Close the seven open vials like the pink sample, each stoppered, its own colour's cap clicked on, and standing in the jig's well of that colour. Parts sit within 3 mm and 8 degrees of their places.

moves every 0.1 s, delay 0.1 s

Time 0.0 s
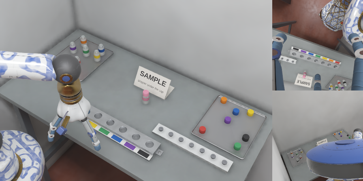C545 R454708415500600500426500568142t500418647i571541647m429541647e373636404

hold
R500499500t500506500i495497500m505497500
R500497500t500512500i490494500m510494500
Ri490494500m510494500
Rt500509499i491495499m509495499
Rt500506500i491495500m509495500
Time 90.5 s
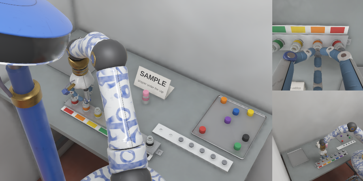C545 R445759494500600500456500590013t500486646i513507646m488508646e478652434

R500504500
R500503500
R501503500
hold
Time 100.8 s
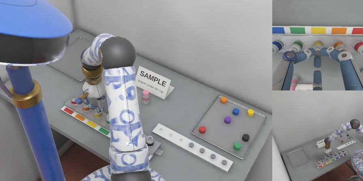C545 R458761485500600500456500590014t500486646i513508645m487507646e484646428

Rt500498500i501501500m499501500
R500500499t500498500i502501500m498501500
Rt500497500i502501500m498501500
R500500500i503501500m497501500
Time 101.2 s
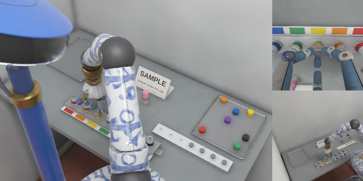C545 R458762485500600500456500590018t500483646i515509646m485509646e484646429

R501498500t500497500i502501500m498501500
R505490498i502501500
R512482495t500498500m499501500
R526482489
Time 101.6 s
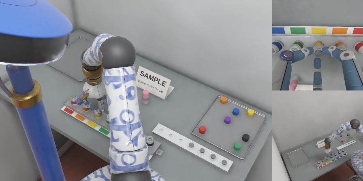C545 R458761485500600500456500590024t500480646i517510646m483510646e485645428

R540487483m499501500
R548494481500501500500
R549500480500502500500
R549504480
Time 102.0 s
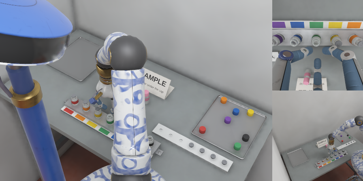C545 R474755479500600501457499590026t500479646i518510646m482511646e492639420

R550505480499501499500
R550506480499502499500
R549507480
R549507480499502500500
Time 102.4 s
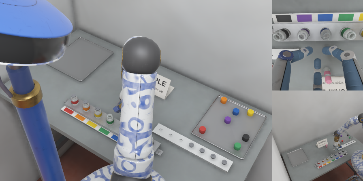C545 R496757471500600500459500591026t500479646i518510646m482511646e501635414

R549507480
R549507480500502500500
R549507480
R549507480500501499500
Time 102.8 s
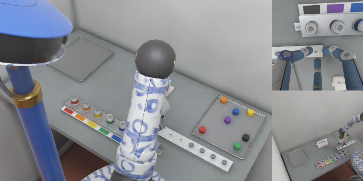C545 R517760463499600500461500592026t500479646i518510646m482511646e509635411

R547508481500501499500
R546508482
R543509483500502499500
R534509486
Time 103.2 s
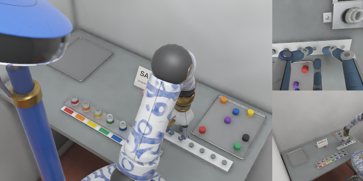C545 R538764455499600500462499593026t500479646i518510646m482511646e519636408

R523509490
R512505495
R504502499
hold
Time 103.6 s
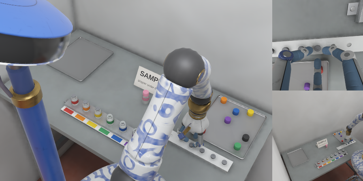C545 R549767450500600500463500593026t500479646i518510646m482511646e525639408

hold
hold
R499506499
R499513499
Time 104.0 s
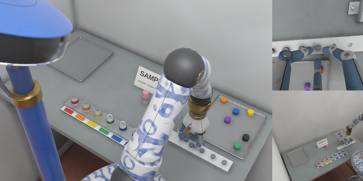C545 R549767450500600500463500593026t500479646i518510646m482511646e525639408

R500515500
R500513500
R500508500
hold
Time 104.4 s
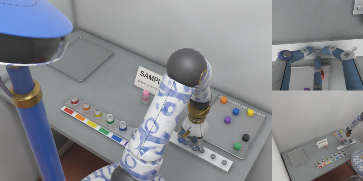C545 R549773450500600500464500593026t500479646i518510646m482511646e527641411

Ri501500501
Rt500502501i499499501m501499501
Rt500504501i497498501m503498501
Ri496498500m504498500
Rt500506500i495497500m505497500
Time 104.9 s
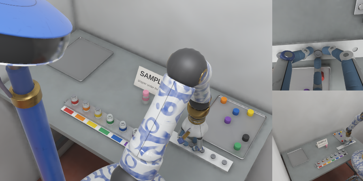C545 R549773450500600500464500593023t500481647i517510647m483510647e527642412

Rt500506500i495497500m505497500
Rt500506500i498499500m505497500
Rt500502498i497498498m503498498
Rt500505496i492496495m507496495
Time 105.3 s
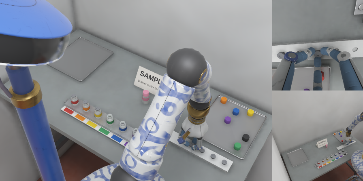C545 R549773450500600500464500593016t500485648i514508648m486508648e527642412

Rt500508495i488493493m511494493
Rt500509496m511494494
hold
hold
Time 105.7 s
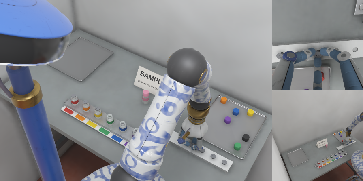C545 R549774450500600500464500593014t500486646i513508646m487508646e527642412

R498489501
R494477502
R482468505
R470466510
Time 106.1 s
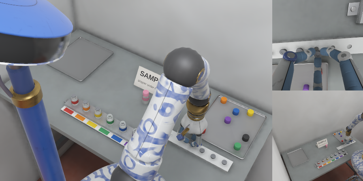C545 R547767451501600501464500593014t500486646i513508646m487508646e525639409

R460473515499499501500
R454482517499498501500
R451490518
R449495518500498500500
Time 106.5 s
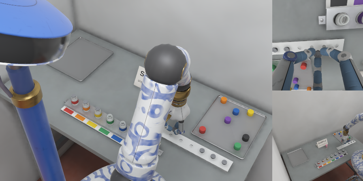C545 R529757457500600500462500593014t500486646i513508646m487508646e514633405

R449498518
R449499518500498501500
R449500518500498501500
R450500518500498501500
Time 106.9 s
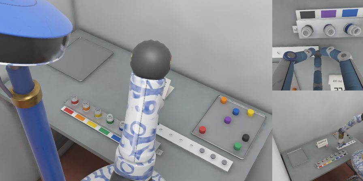C545 R506756464501600500460501591014t500486646i513508646m487508646e505633408

R450500519500498501500
R451500518501498501500
R452501517501498500500
R454502516
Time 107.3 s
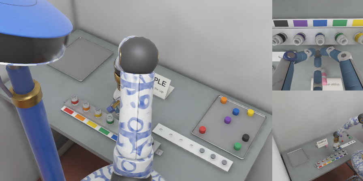C545 R487756471500600500457500590014t500486646i513508646m487508646e498635414

R464505513500499501500
R476506509
R488504504
hold
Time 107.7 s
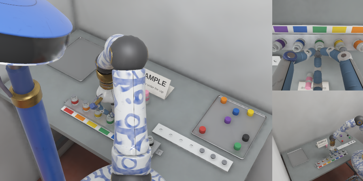C545 R471758477500600499456501590014t500486646i513508646m487508646e492639421

hold
hold
hold
R500502500
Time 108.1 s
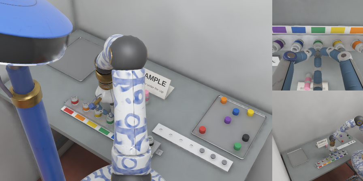C545 R470758477500600500456500590014t500486646i513508646m487508646e491639421

R500504500
R500505500
R500504500
R501503500
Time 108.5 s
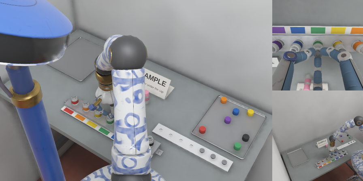C545 R470760477500600500456500590014t500486646i513508646m487508646e491640422

R501503500
Ri489495494m509493495
hold
hold
